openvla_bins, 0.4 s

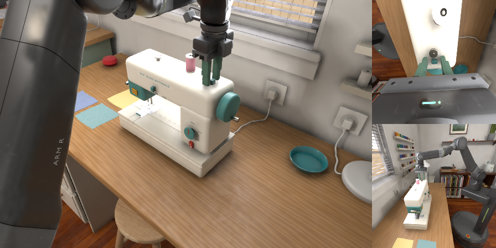R 68 -124 740, 0 78 63, 66 -47 59, 33. Camera 674, 0 -78 -63

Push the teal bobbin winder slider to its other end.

130 129 126 128 129 127 19
